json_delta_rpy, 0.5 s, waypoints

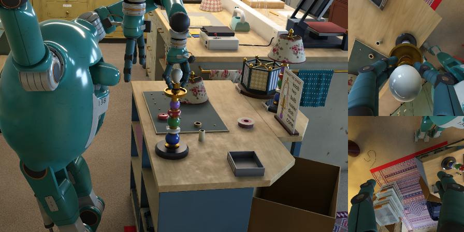R 308 -315 1248, 0 0 -100, 0 100 0, 126, tips 0 -75 146, 12 74 147, -12 74 147. L 390 108 1050, 0 0 -100, -67 -75 0, 33, tips 0 26 146, 12 -25 147, -12 -25 147. Base. Camera 530 -1464 1651, -8 90 -42, 99 12 6

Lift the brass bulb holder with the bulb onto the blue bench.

{"right": {"position": {"x": -0.4, "y": -0.1, "z": 0.3}}, "left": {"position": {"x": 0.0, "y": -0.1, "z": 0.2}, "rotation": {"roll": -0.2, "pitch": 0.1, "yaw": -24.4}, "grip": 0.08, "thumb": {"thumb_x": 0.0, "thumb_y": -7.6, "thumb_z": -1.2}, "index": {"index_x": 0.0, "index_y": 6.6, "index_z": 0.0}, "middle": {"middle_x": 0.0, "middle_y": 7.5, "middle_z": 0.0}}, "base": {"forward": 0.0, "left": -0.1, "turn_left": 0.0}}
